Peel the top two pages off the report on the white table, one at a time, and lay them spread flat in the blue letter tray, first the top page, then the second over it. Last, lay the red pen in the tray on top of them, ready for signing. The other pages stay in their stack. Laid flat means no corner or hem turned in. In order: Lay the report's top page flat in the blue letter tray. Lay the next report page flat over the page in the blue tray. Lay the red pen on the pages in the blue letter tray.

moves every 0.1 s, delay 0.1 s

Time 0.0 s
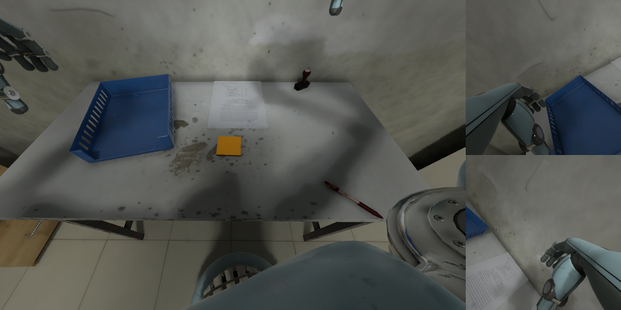C555 R534516350500600500466500594108t516523626i525655627m507655627r489656622l472656603e605512290 L413536312500600500534500406108t516477626i525345627m506345627r489344622l472344603e378528230

hold
Lt500501500i500499500
Lt500504499i500495497m500497498r500498499
Lt500508497i500490493m500492495r500494497l500497497
Lt500511494i500487492m500488493r500489494l500493493
Lt500510493i500490493m500488492r500488492l500491490
Lm500492495r500491493l500492491
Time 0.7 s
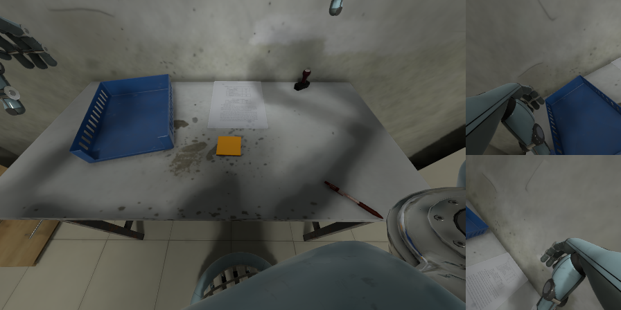C555 R534516350500600500466500594108t516523626i525655627m507655627r489656622l472656603e605512290 L413536312500600500534500406108t516487622i525333620m507335622r489336618l472340599e378528230

Lr500495496l500494494
Ll499495494
hold
R502497500 L503501502
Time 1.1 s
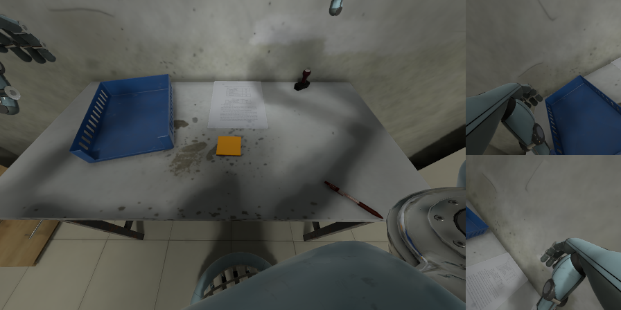C555 R534516350500600500466500594108t516523626i525655627m507655627r489656622l472656603e605512290 L413536312500600500534500406108t516490619i525330617m507330618r489329613l472334591e378528230

R506494499 L508503506500501500500
R512489499 L516506512500502500500
R518482500 L523510517500503500500
R524476500 L530513523500503500500
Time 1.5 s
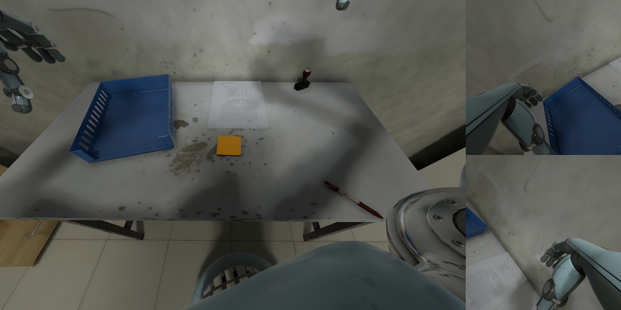C555 R538512349500600500466500594108t516523626i525655627m507655627r489656622l472656603e607510287 L418538316500600500532500405108t516490619i525330617m507330618r489329613l472333591e380530239

R528472500 L535515527500504500500
R528472499 L538516529500504500500
R525476499 L538517529501504500500
R518482499 L538517529501505500500
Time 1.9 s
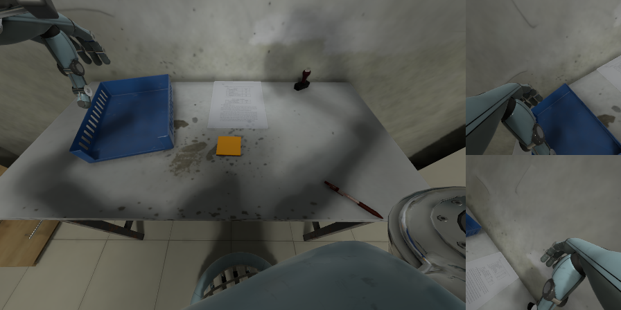C555 R549500349500600500466500594108t516523626i525655627m507655627r489656622l472656603e607508285 L433545328500600499527499404108t516490619i525330617m507330618r489329613l472333591e388534256

R512487499 L538517529501505500500
R507493500 L537517530501504499500
L537516529501504499500
L538516529500504500500
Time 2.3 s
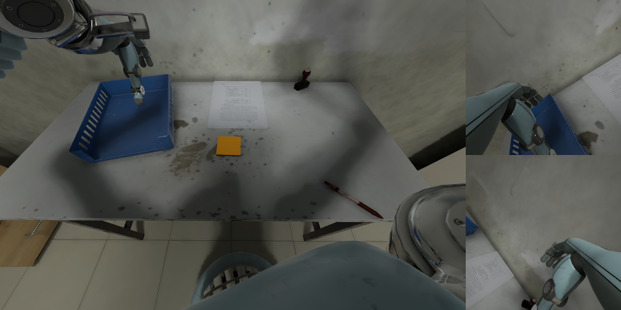C555 R554496349500600500466500594108t516523626i525655627m507655627r489656622l472656603e606508287 L449552341500600499520499402108t516490619i525330617m507330618r489329613l472333591e399539270

L538516529500504500500
L537517529501504500500
L537517529501505499500e528505519
L537517529501505499500e529504518
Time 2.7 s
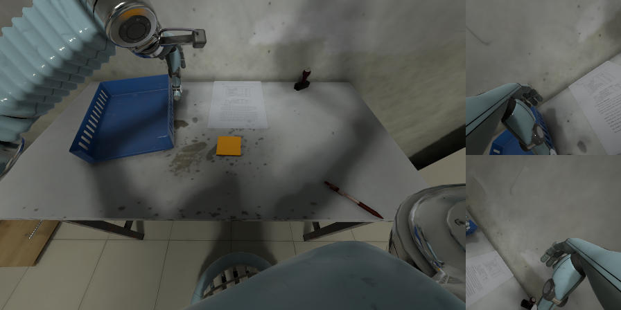C555 R554496349500600500466500594108t516523626i525655627m507655627r489656622l472656603e606508286 L466560354499600499514499401108t516490619i525330617m507330618r489329613l472333591e412541281

L536518529501504499500e530506517
L536521529501504499500e531508515
L534523528502504500500
L533526526502504500500
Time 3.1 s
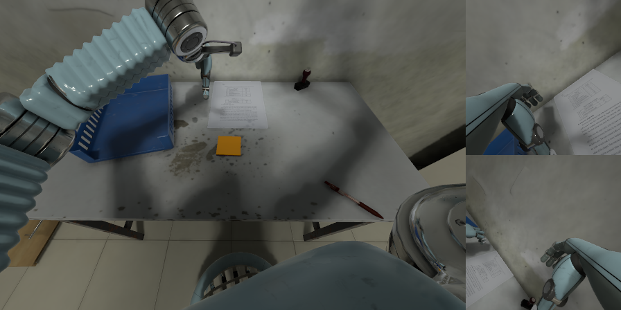C555 R554496349500600500466500594108t516523626i525655627m507655627r489656622l472656603e606508287 L482568367500600498508499400108t516490619i525330617m507330618r489329613l472333591e426543288

L531530525501503499500
L529532524501503499500
L527533522501503499500
L523529518501503499500
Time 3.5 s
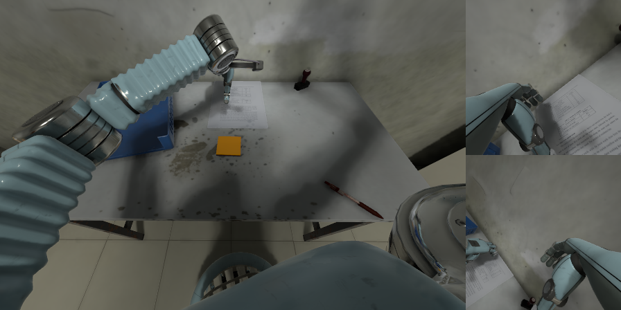C555 R554496349500600500466500594108t516523626i525655627m507655627r489656622l472656603e606508287 L496581378499600499502499400108t516490619i525330617m507330618r489329613l472333591e441548291

L517523514
L510517509501501499500
L503513504
L499509501
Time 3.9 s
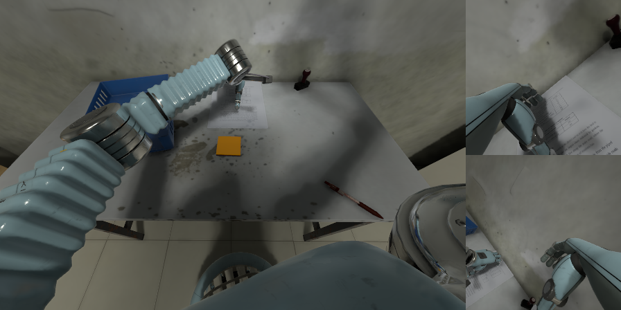C555 R554496349500600500466500594108t516523626i525655627m507655627r489656622l472656603e606508287 L502590383500600499500499400108t516490619i525330617m507330618r489329613l472333591e448551292

hold
hold
hold
hold
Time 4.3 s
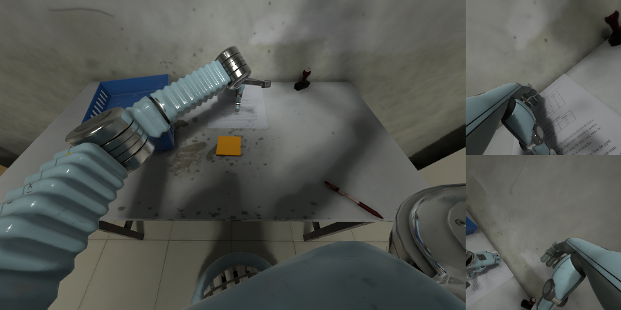C555 R554496349500600500466500594108t516523626i525655627m507655627r489656622l472656603e606508287 L502592383500600500500500400108t516490619i525330617m507330618r489329613l472333591e448552292

hold
hold
R500499499
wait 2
R499499499
L500504499
L500508499
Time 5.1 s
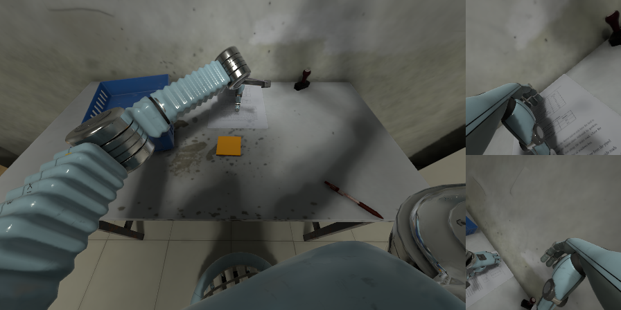C555 R554495349500600500466500594108t516523626i525655627m507655627r489656622l472656603e606508287 L502593383500600500500500400108t516490619i525330617m507330618r489329613l472333591e448552291

L500509499e500501499
L500508499
L500504500
L500502500
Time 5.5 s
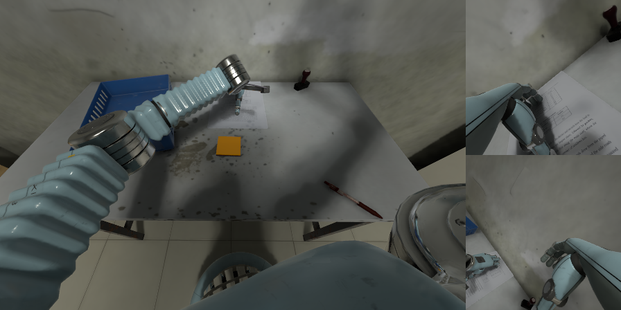C555 R554496349500600500466500594108t516523626i525655627m507655627r489656622l472656603e606508287 L502596383500600499500499400108t516490619i525330617m507330618r489329613l472333591e448553291

hold
hold
Lt501501500
L499503500
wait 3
L500501499t500497502i500505504m500505504r500505504l500504505
L500500499
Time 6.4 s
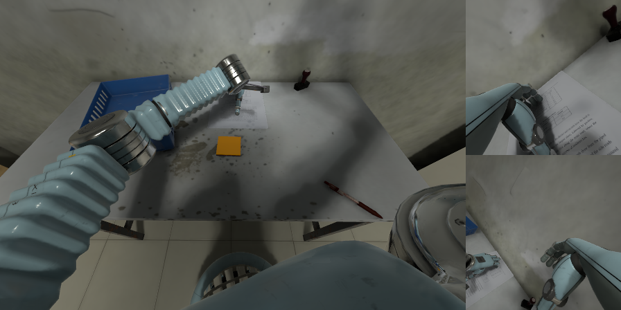C555 R554496349500600500466500594108t516523626i525655627m507655627r489656622l472656603e606508287 L502596383500600499500499400108t516490619i525331618m507330618r489330614l472333591e448553291

L500499500r500505504
L499499500t500497501i500505503m500506503r500505503l500503503
L499498499t500494503i500505503m500506503l500503503
L499498499t500498500i500501500m500501500r500504502l500503504
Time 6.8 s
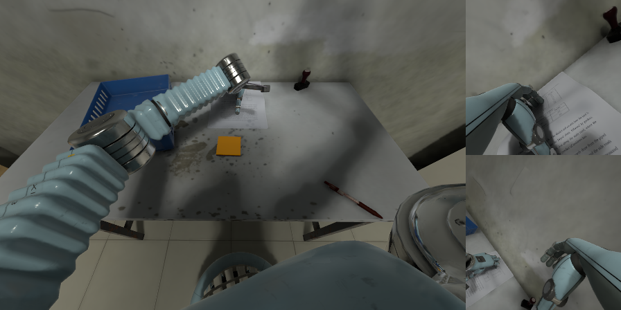C555 R554496349500600500466500594108t516523626i525655627m507655627r489656622l472656603e606508287 L502595383500600500500500400108t516487621i525337623m506335622r489337618l472339597e448553291

Lt500496501i500502501m500502500r500504502l500503503
L500499500t500494502i500504502m500503501l500503503
Lt500493504i500505503
Lr500501501
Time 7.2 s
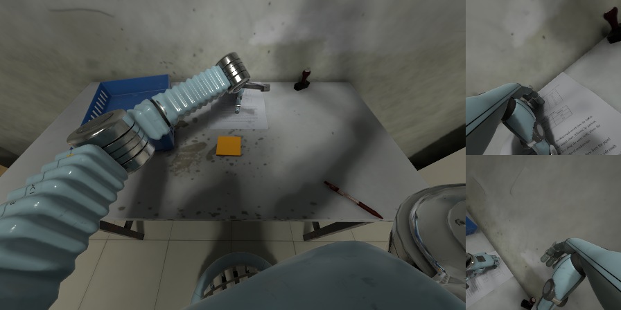C555 R554496349500600500466500594108t516523626i525655627m507655627r489656622l472656603e606508287 L502595383500600500500500400108t516481624i525340624m506338623r489340620l472344603e448553291

Lt500496502i500504502m500502501r500502501l500499499
R500500500 Lm500503501r500503502l499500500
Lt500499501i500502501
Li500500501m500501501r500502501l500499500
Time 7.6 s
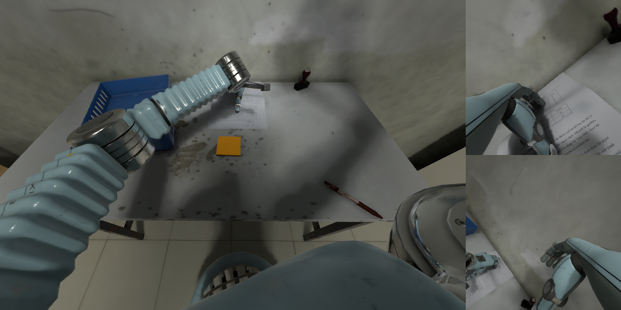C555 R554496349500600500466500594108t516523626i525655627m507655627r489656622l472656603e606508287 L502594383500600500500500400108t516479625i525342625m506341624r489343622l472346604e448552292

Lt500499501i500501501
L500500500t500495502i500504502m500502502r500502500l500499499
L500499500t500494502i500506502m500503502
Lt500493502i500506502m500504502r500503500l500501501
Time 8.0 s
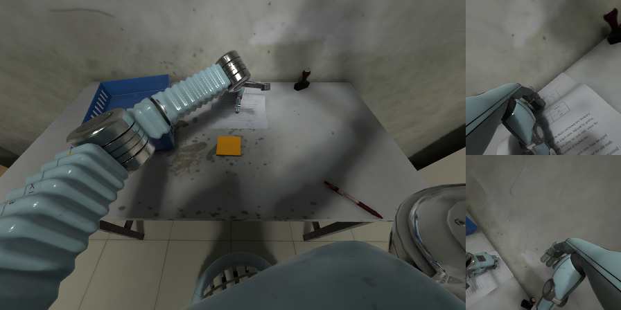C555 R554496349500600500466500594108t516523626i525655627m507655627r489656622l472656603e606508287 L502594383500600499500499400108t516476627i525345627m506342626r489345622l472344603e448552292

Lt500494501i500505502m500504501r500503500l500502502
L499500499t500495501i500504502m500503501
Lt500495501i500504502m500503502r500503500l500502502
Lt500492500i500509501m500508501r500507500l500504502
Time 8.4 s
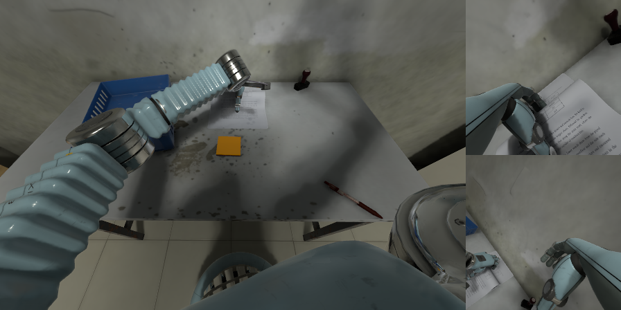C555 R554496349500600500466500594108t516523626i525655627m507655627r489656622l472656603e606508287 L502594383500600500500500400107t516471628i525349629m506346627r489348622l472347605e448552292

L500501500t500492500l500506501
Lt500493499r500505500
Lt500495499i500505500m500503500r500504500l500504499
Li500505500m500503500
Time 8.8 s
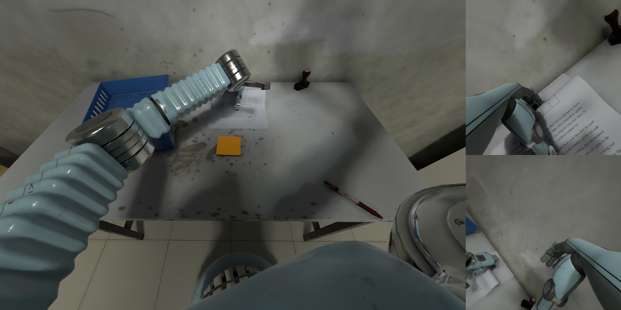C555 R554496349500600500466500594108t516523626i525655627m507655627r489656622l472656603e606508287 L502593384500600500500500400092t516464629i525356629m506354628r489356622l472353606e448552292

Lt500496500r500503500l500502500
Lt500496501i500504500m500503500r500503500l500502500
Lt500496500m500503500l500503500
Lr500502500
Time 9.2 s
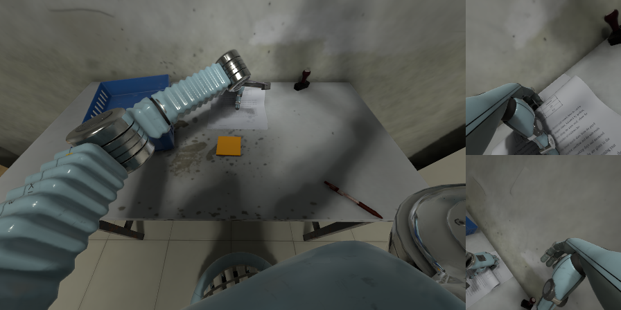C555 R554496349500600500466500594108t516523626i525655627m507655627r489656622l472656603e606508287 L503593383500600500500500400085t516460629i525360628m506358627r489359622l473357607e448552292

L499501500t500496499i500503500m500502500r500502500
Ll500501500
L500500499t500494500i500507500m500505500r500505500l500505500
L500499499m500505500r500505500l500505500
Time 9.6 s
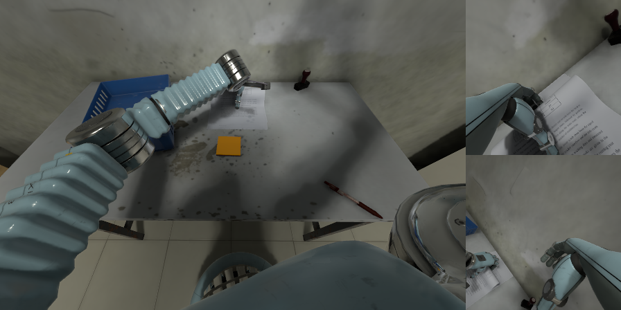C555 R554496349500600500466500594108t516523626i525655627m507655627r489656622l472656603e606508287 L502594383500600500500500400078t516456628i525363628m506360627r489362622l473360607e448552292

Lt500494500i500507500m500505500r500506500l500505499
L500498500t500494501i500506500m500506500r500506501l500505499
L500498500t500494501i500506500m500506500r500506501l500505500
L500497500t500494500i500506500m500506500r500505500l500505500
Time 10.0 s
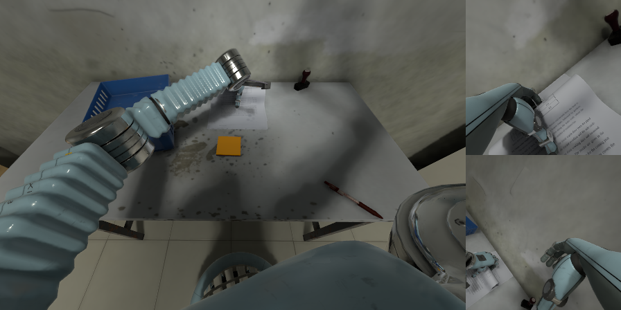C555 R554496349500600500466500594108t516523626i525655627m507655627r489656622l472656603e606508287 L502593383500600500500500400063t516449629i525371628m506368627r489370623l473367606e448552292

L500496499t500495500i500505500m500504500r500504500l500504500
L499494499t500495500i500505500m500504500r500504500l500504500
L500492500t500494500i500505500m500505500r500505500l500505500
L500489500i500504500r500505500
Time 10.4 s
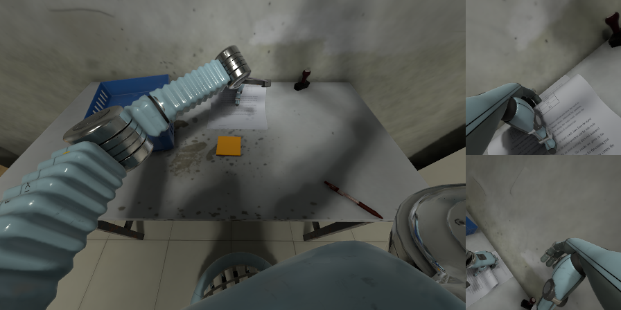C555 R554496349500600500466500594108t516523626i525655627m507655627r489656622l472656603e606508287 L502591383500600500500500400051t516443629i525377628m506373627r489375623l473373606e448551292

L500484500t500495499i500504499m500504499r500504500l500504500
L500478500t500488498i499512499m500512500r500511500l500511500
L500471499t500488498m500511500r500511500l500511500
L500463499t500490498i500509500m500510500r500510500l500510500
